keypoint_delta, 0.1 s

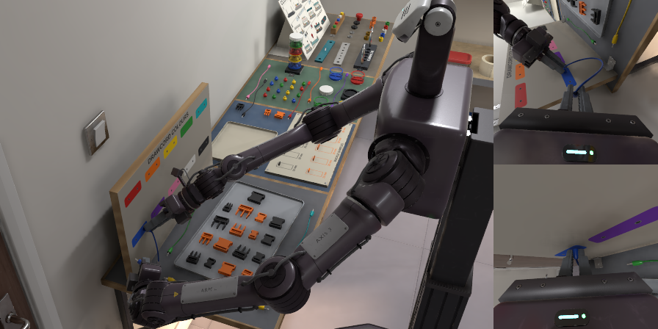R -271 1133 1139, -81 54 -24, 28 71 65, 10. L -267 1132 999, -20 30 93, -29 89 -35, 10. Base. Camera 1276, 0 63 78, 100 0 0

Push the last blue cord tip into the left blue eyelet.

R491501504502505509496491496 L499501500503490504497508497 B500500500
